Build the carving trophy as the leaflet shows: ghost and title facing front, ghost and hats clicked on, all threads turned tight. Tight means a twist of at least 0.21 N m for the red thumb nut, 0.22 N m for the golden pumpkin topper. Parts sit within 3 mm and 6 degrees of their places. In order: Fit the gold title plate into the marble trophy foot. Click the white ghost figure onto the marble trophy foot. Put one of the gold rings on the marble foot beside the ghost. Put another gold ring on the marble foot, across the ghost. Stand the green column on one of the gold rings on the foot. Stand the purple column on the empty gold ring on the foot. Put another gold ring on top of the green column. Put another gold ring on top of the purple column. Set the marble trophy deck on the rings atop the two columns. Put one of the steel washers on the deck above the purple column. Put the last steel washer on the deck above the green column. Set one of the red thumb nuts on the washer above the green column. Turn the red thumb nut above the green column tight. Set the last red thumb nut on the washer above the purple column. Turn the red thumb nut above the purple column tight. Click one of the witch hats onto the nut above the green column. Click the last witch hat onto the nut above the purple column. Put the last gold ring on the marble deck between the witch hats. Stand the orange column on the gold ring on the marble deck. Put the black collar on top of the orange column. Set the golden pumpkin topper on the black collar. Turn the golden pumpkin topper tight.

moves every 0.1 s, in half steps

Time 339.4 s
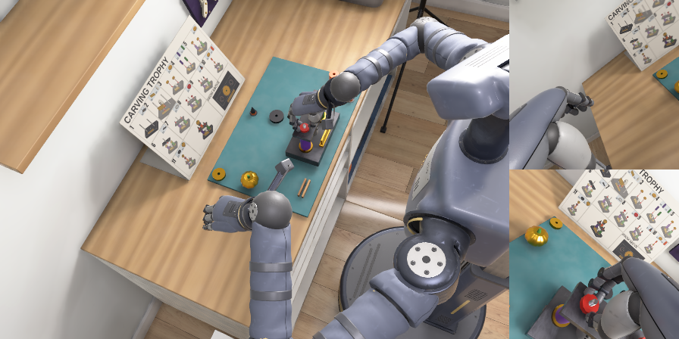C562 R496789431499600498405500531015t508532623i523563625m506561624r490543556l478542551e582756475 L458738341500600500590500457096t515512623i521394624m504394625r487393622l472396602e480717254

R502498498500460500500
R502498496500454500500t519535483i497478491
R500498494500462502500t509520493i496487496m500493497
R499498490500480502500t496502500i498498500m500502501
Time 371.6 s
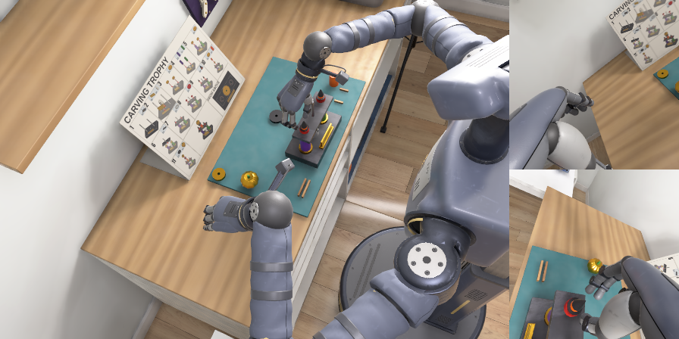C562 R492780432505600497424502435027t515526624i524568626m507567625r490541563l478540557e578746480 L458738341500600500591500458096t515512623i521394624m504394625r487393622l472396602e479717254

R402504527502510502500r500500502
R396516518502512502500r500500502l501500501
R397522506502512502500e422504466
R398526498502512502500e421502460
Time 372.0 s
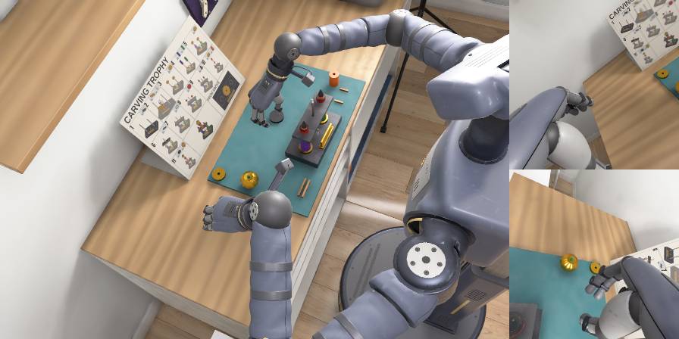C562 R470782436505600497419502441027t515526624i524568626m507567625r490541565l479540559e561747474 L458738341500600500591500458096t515512623i521394624m504394625r487393622l472396602e479717254

R399530488502512504500l500499501e419506452
R402536476502512504500e422506446
R404540467504512504500
R409544461504512504500
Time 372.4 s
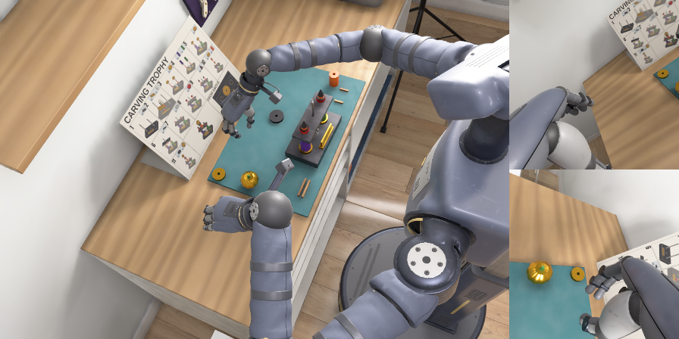C562 R449790431503600498414502448027t515526624i524568626m507567625r490541566l478539560e544748462 L458738341500600500591500458096t515512623i521394624m504394625r487393622l472396602e479717254

R415548453502512504500
R424554448502512502500
R432558447502512502500
R444564448504512504500t500499500i500501500m500501500
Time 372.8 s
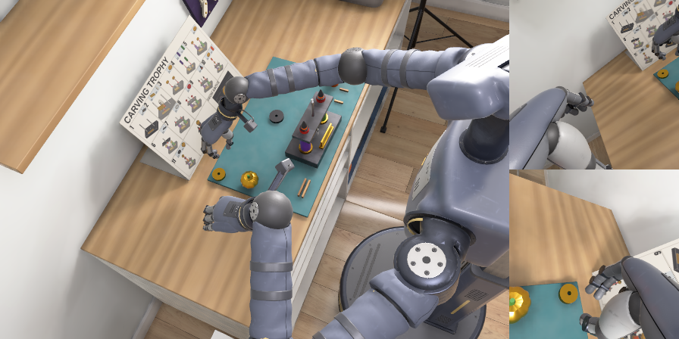C562 R433801421502600499410502456027t515526624i524568626m507567625r490541566l478539560e530749446 L458738341500600500591500458096t515512623i521394624m504394625r487393622l472396602e479717254

R461562459504512504500t500490500i500509500m500510500
R480552476502510502500t500487500i500512500m500513500
R493534491
hold
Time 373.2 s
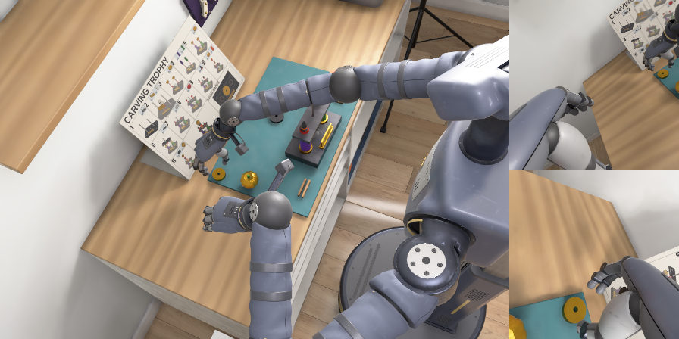C562 R427811415501600500408501462049t515515624i524579626m507579625r490541566l478539560e526750435 L458738341500600500591500458096t515512623i521394624m504394625r487393622l472396602e479717254

hold
hold
R500504500
R502524500500500502500
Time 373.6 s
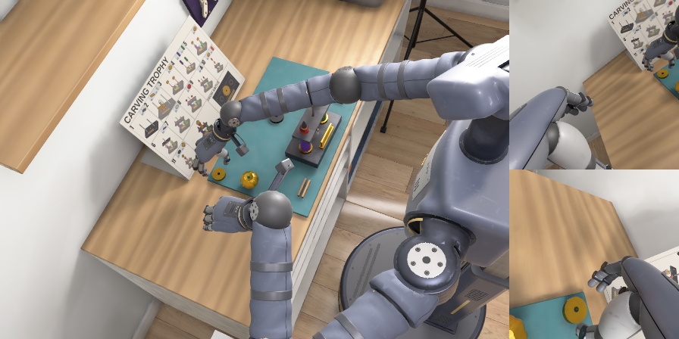C562 R427812415501600500408501462052t515513624i524580626m507581625r490541566l478539560e526751435 L458738341500600500591500458096t515512623i521394624m504394625r487393622l472396602e480717254

R504542500
R502548500
R500538500t500505500i500495500m500496500
R500526498t500511500m500489500
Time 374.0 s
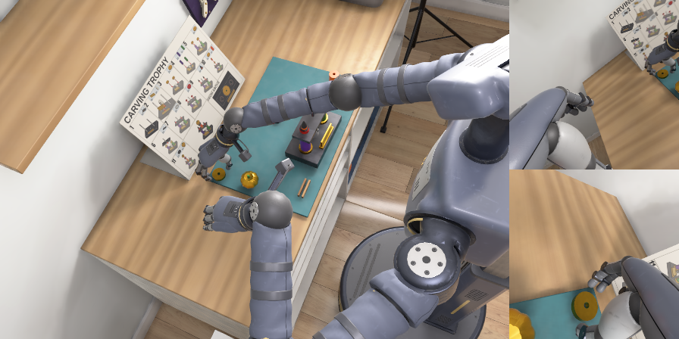C562 R427821415500600500408500462051t515514624i524579626m507580625r490541566l478539560e525753430 L458738341500600500591500458096t515512623i521394624m504394625r487393622l472396602e480717254

R500514500t500505500i500495500e496496496
R500506500t500504500i500494500m500496500e498494502
Rt500499500i500499500e500496504
R500502502500502500500t501508499i499497499m500498499r500500499l501501499
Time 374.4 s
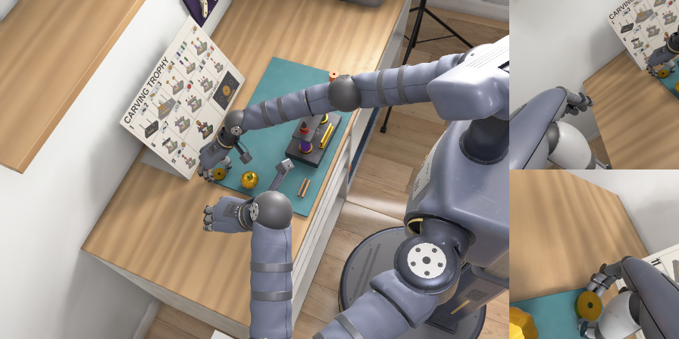C562 R427823415500600500408500462038t515520624i524573626m507573625r490541566l478539560e524752430 L458738341500600500591500458096t515512623i521394624m504394625r487393622l472396602e479717254

Rt501516497i499494499m499493498r500500497l501500497
R500502500t502521495i499490498m499490497
Rt501519495r500500497l501500497
R500498500t501520495i499490498m500489497r500500497l501500497
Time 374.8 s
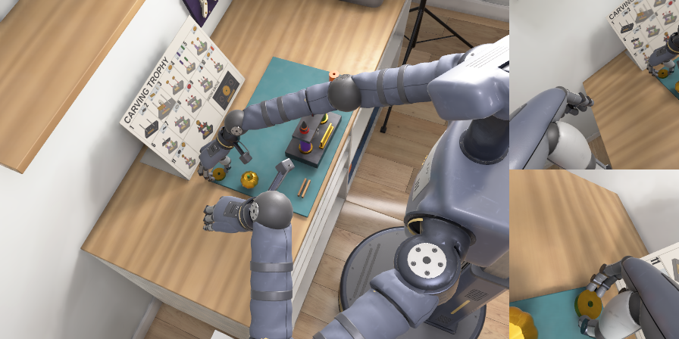C562 R427823415500600500407500463033t515523624i524571625m506571625r490540563l479539557e524752430 L458738341500600500591500458096t515512623i521394624m504394625r487393622l472396602e479717254

R502474500m500489497
R506444500r500500497l500500498
R519418508l500500498
R537406513r500501497l500501498
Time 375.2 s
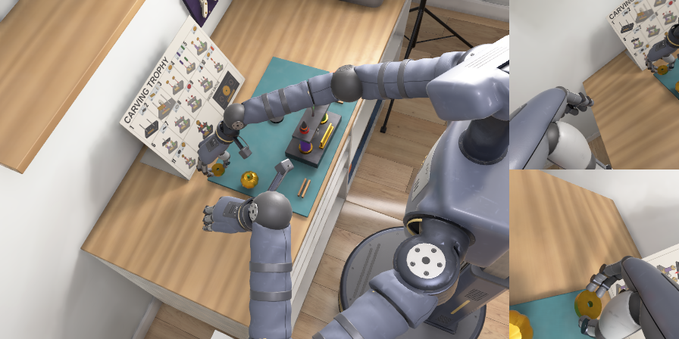C562 R429813416500600500407500463033t515523624i524571625m506571625r490540559l479539554e528751439 L458738341500600500591500458096t515512623i521394624m504394625r487393622l472396602e479717254

R555406520e545478592
R564412523
R574420526r499501498l500501499
R580426528
